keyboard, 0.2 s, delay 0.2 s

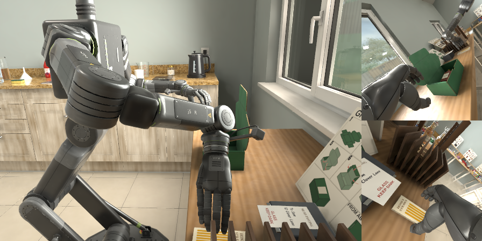R 83 380 494, -1 100 -3, -14 -3 -99, 82, tips 15 -2 124, 20 95 125, 4 95 126, -12 96 122, -27 95 107. L 89 304 1188, 35 74 -57, -39 67 63, 51, tips 15 -14 125, 21 -80 125, 4 -80 125, -12 -80 122, -27 -82 109. Base. Camera 1216, -1 29 96, 100 3 0

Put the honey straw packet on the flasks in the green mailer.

L> x1
